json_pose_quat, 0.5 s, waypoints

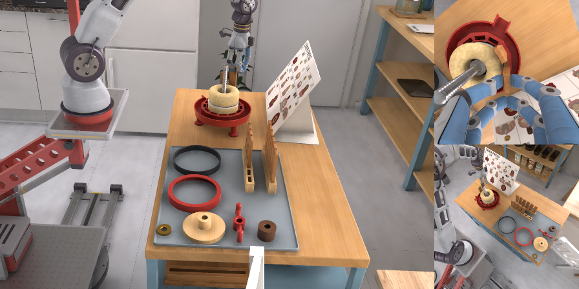R 745 242 217, -1 -1 -100, 50 87 -1, 3, tips 18 -9 145, 18 10 145, -18 5 145, -18 -4 145. Base. Camera 645 -1350 859, 2 85 -53, 100 1 5
{"arm": {"position": [0.745, 0.242, 0.217], "rotation": [0.002, -0.257, -0.966, 0.003], "gripper": 0.003, "thumb": [0.018, -0.009, 0.145], "index": [0.018, 0.010, 0.145], "middle": [-0.018, 0.005, 0.145], "ring": [-0.018, -0.004, 0.145]}, "base": [0.000, 0.000, 0.000]}

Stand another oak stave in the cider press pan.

{"arm": {"position": [0.745, 0.242, 0.191], "gripper": 0.000, "thumb": [0.018, 0.022, 0.125], "index": [0.018, -0.032, 0.114], "middle": [-0.018, -0.035, 0.113], "ring": [-0.018, 0.035, 0.113]}}
